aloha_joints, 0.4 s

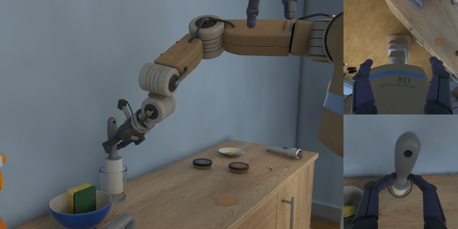R joints 98 31 -129 82 -71 -41 -74, 543 -485 154, 50 -63 -59, -77 -64 4, 15, tips 0 -13 145, 0 18 146. L joints 165 -21 -124 67 -28 87 -60, 279 -53 481, 0 0 -100, 0 -100 0, 126, tips 0 75 146, 0 -74 147. Torso joints 539. Camera 525 510 415, -15 -98 -16, -99 15 0
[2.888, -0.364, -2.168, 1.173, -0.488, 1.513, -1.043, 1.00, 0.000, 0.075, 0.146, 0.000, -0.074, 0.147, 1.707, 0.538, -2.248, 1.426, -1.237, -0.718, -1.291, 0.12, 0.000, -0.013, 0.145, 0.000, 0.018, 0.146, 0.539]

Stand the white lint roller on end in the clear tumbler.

[2.889, -0.366, -2.172, 1.165, -0.486, 1.522, -1.043, 1.00, 0.000, 0.075, 0.146, 0.000, -0.074, 0.147, 1.663, 0.550, -2.208, 1.402, -1.223, -0.754, -1.325, 0.00, 0.000, 0.019, 0.126, 0.000, -0.032, 0.107, 0.537]
